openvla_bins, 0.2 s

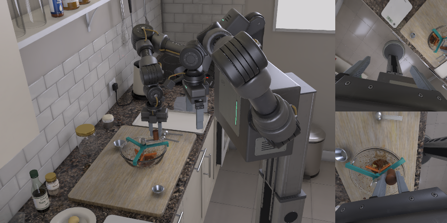R -53 97 1688, 4 87 48, 99 3 -14, 26. L 86 14 1212, 5 88 48, -21 -46 86, 110. Base. Camera 1063, -5 -88 -48

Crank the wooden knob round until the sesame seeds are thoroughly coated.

128 128 128 128 128 128 1 128 128 128 128 128 128 255 128 128 128
